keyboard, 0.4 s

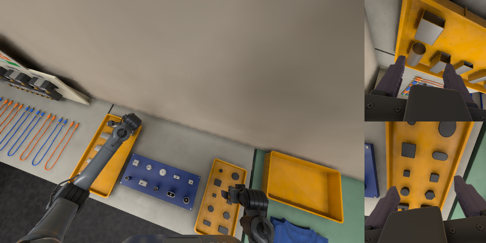R 250 769 -76, 0 100 0, 100 0 0, 94. L -343 813 276, -50 85 15, -13 10 -99, 66. Base. Head 0 69. Camera 941, 0 93 36, 100 0 0

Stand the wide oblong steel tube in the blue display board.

L> a7 f36 w11 k3 e10 j7
